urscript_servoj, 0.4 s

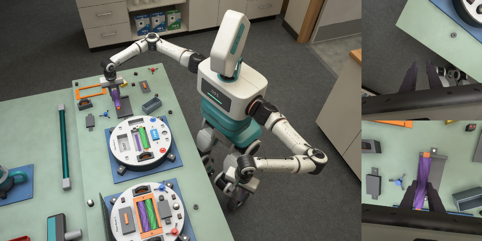R joints 101 80 -105 82 -87 87 -65, 423 -554 101, 0 0 -100, -92 40 0, 29. L joints 113 78 -97 110 100 -103 52, 382 399 208, 0 0 -100, 32 -95 0, 25. Torso joints 363. Base. Camera 948 705 1440, -41 -50 -77, -77 64 -1
servoj([1.7703, 1.3886, -1.8359, 1.4238, -1.5242, 1.5127, -1.1329]) # right
rq_move(197) # right
servoj([1.9704, 1.3677, -1.6961, 1.9280, 1.7423, -1.7927, 0.9044]) # left
rq_move(205) # left
set_torso([0.363])
set_base([0.000, 0.000, 0.0000])

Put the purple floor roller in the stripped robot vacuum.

servoj([1.8372, 1.3075, -1.8207, 1.5777, -1.5010, 1.5813, -0.9023]) # right
rq_move(254) # right
servoj([1.9741, 1.3661, -1.6936, 1.9252, 1.7454, -1.7981, 0.9043]) # left
set_torso([0.361])
set_base([0.000, 0.000, 0.0002])
